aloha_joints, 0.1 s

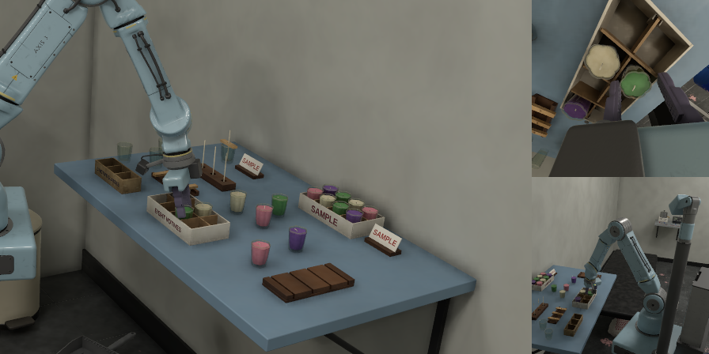R joints -10 29 -16 126 3 16 13, 504 -41 58, 22 -11 -97, -45 -89 0, 47. Torso joints 515. Base. Camera 20 -1760 806, 34 87 -35, 94 -32 11
[-0.170, 0.502, -0.272, 2.192, 0.057, 0.274, 0.220, 0.65, 0.515, 0.000, 0.000, 0.000]

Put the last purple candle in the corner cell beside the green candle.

[-0.183, 0.473, -0.288, 2.174, 0.034, 0.333, 0.210, 0.65, 0.515, 0.000, 0.000, 0.000]
